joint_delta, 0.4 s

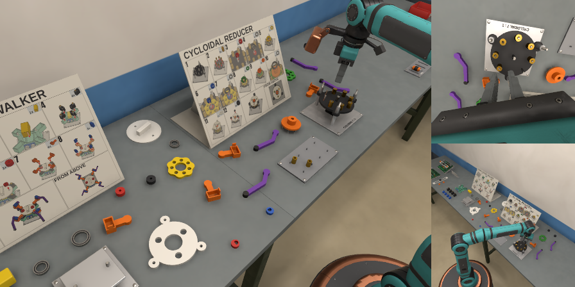R joints 8 0 96 1 84 -49, 656 -79 134, 0 1 -100, -65 76 1, 22. Base. Camera -38 772 741, 63 -36 -69, -43 -90 7

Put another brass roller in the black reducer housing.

R426433564499502625500 B500500500
